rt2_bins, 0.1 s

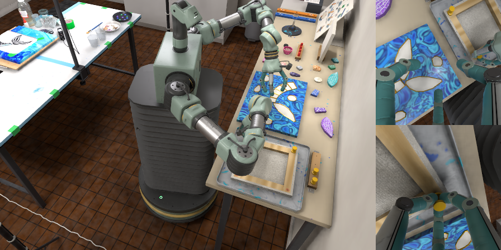R 364 -158 45, -6 16 -99, -32 93 17, 7, tips 0 -10 145, 9 6 146, -11 7 146. L 458 17 190, 22 -41 -88, -24 -90 36, 70, tips 0 43 147, 37 -22 147, -37 -22 147. Base. Camera 213 -1077 1074, -10 68 -73, 99 14 0

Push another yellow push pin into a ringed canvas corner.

0 128 128 126 128 128 128 221 128 128 128 128 128 128 128 128 128 128 128 128 128 128 128 129 128 128 128 128 128 128 128 128 128 128 128 128
